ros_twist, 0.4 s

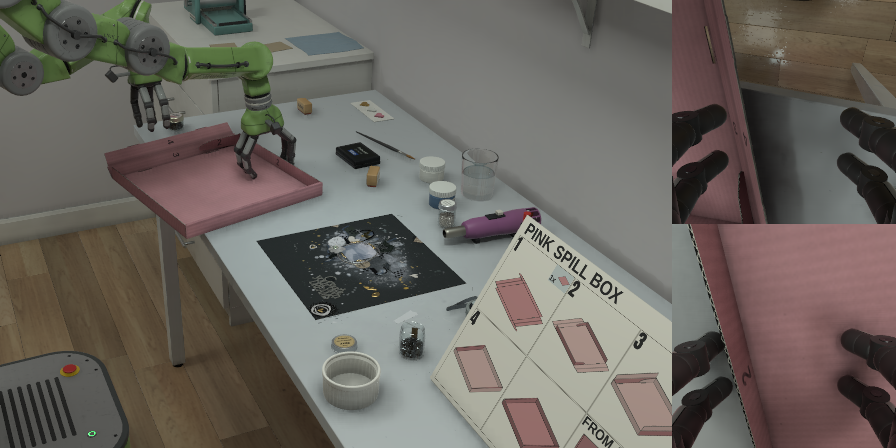R 637 8 772, 12 1 -99, -99 -7 -12, 78, tips 19 -48 147, 18 47 146, -18 47 146, -18 -47 147. L 431 237 824, 2 -25 -97, -6 97 -25, 77, tips 18 46 147, 18 -47 147, -18 -49 146, -18 49 147. Base. Camera -48 -1785 1651, 38 79 -48, 90 -43 1

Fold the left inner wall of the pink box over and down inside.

right_twist: {linear: {x: 0.000, y: 0.000, z: 0.000}, angular: {x: 0.00, y: 0.00, z: 0.00}}
right_gripper: {position: 0.082}
right_thumb: {thumb_x: 0.000, thumb_y: 0.000, thumb_z: 0.000}
right_index: {index_x: 0.000, index_y: 0.001, index_z: 0.003}
right_middle: {middle_x: 0.000, middle_y: 0.000, middle_z: 0.003}
right_ring: {ring_x: 0.000, ring_y: 0.000, ring_z: 0.000}
left_twist: {linear: {x: 0.075, y: 0.023, z: -0.002}, angular: {x: -0.17, y: 0.00, z: 0.00}}
left_gripper: {position: 0.055}
left_thumb: {thumb_x: 0.000, thumb_y: -0.018, thumb_z: 0.000}
left_index: {index_x: 0.000, index_y: 0.036, index_z: 0.000}
left_middle: {middle_x: 0.000, middle_y: 0.037, middle_z: 0.000}
left_ring: {ring_x: 0.000, ring_y: -0.035, ring_z: 0.000}
cmd_vel: {linear: {x: 0.000, y: 0.000}, angular: {z: 0.000}}
